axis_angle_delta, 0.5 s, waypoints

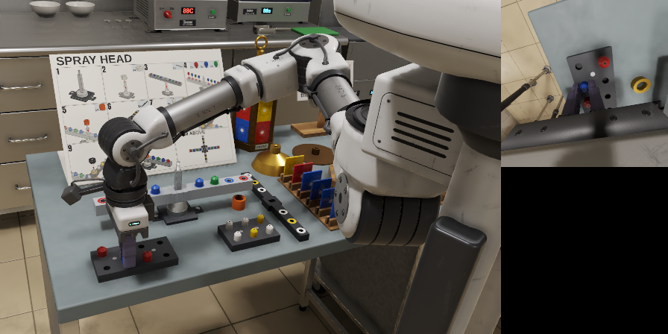R 633 97 30, 0 1 -100, 92 -38 0, 16. Base. Camera 45 507 590, 56 -69 -46, -75 -66 9

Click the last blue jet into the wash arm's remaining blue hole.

position: 0.0 -0.2 2.0; rotation: -0.02 -0.86 0.51 0.1; gripper: 0.0
base: 0.0 0.0 0.0
